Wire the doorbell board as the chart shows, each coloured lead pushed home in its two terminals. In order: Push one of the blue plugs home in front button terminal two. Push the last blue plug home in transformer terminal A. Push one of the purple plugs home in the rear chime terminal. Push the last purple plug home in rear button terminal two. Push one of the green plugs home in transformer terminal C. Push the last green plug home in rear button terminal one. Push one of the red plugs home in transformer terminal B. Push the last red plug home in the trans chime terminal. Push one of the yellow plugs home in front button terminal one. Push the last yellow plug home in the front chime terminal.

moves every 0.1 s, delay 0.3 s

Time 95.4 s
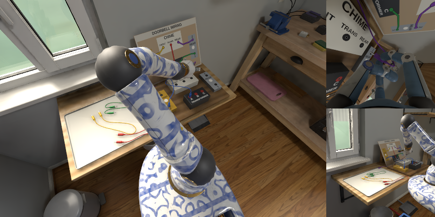C557 R543639410546554571540416537017t500528602i511502637m489502637e473558313

R501508501
R500503500
R500501500
hold
hold
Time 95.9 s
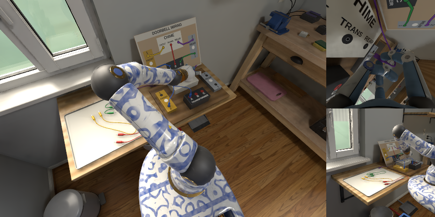C557 R545646411552550569534413536017t500528602i511502637m489502637e466570317

hold
R497504501499500499500
R495508502
R496509502499500499500
R500507501
R503505500
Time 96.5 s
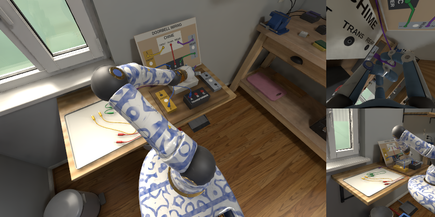C557 R544648412553550569534413537017t500528602i511502637m489502637e465572317

R503503501
R503502501
R504502501
R502502500
hold
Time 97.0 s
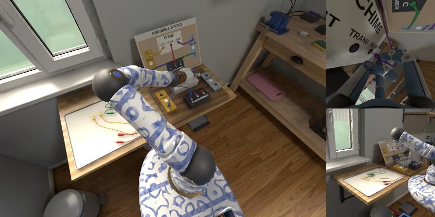C557 R545650412553550569533413537017t500528602i511502637m489502637e465574319

R498501498
R497501497
R497501497
R498501498
R499502498
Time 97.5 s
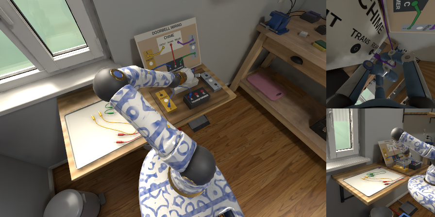C557 R545651412553550569533413537017t500528602i511503638m489502637e465575319

R499503499
R500504500e496507500
R500504500e497507501
Re498504501
hold
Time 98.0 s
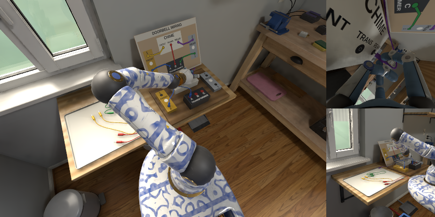C557 R544652411553550569533413537018t500528602i511504638m489503638e463576318

hold
R500500500
hold
hold
Rt500500499i508505498m492505498
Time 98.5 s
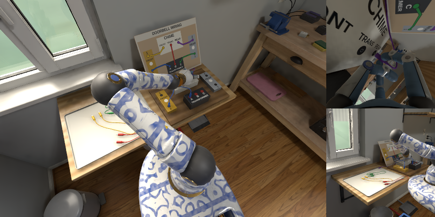C557 R544653411553550569533413537018t500528602i511504638m489503638e463578318

Ri508506499m492506499
Ri508506498m492507498
Ri514509504m486510504
Rt500500501i510507506m490507506
Rt500500502i503503505m497502505
Ri499500504m501500504
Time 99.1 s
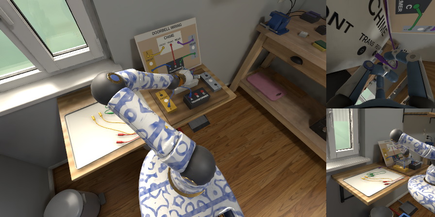C557 R544653411553550569533413538030t500528601i518509636m482509636e463578318

Ri499500504m501500504
Ri501501504m499501504
hold
Rm499501502
hold
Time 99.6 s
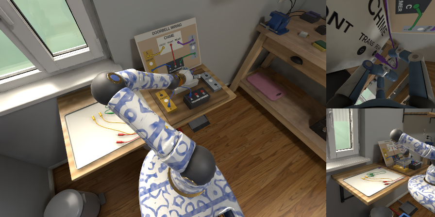C557 R544653411553550569533413538043t500528603i526515646m474515646e463578318

Rt500490511i510506497m490506497
R498499497t500463527i505503491m496502490
R496497494t500455527i500500487m500500486
R495493493499500501500i495497490m505497490
R494497494495499503500i492495495m508495495
R496499497489499507500t500489504i491495499m509495499
R500498500484500512500i490494499m510494499
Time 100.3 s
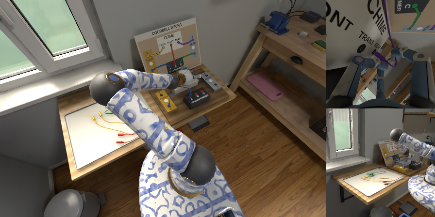C557 R543651410552551568534414538029t500498627i528516636m472516635e464573317

R503498503478500516500t500503498i494497496m506497496
R505496506475499518500t500510493i488493490m512493490e599452514
R506493509474499520500t500499500i498499500m502499500e588476517
R506498511470499524500t500499500i497498500m503498500e574502529
R507503512468498525500t500502499i493496498m507496498
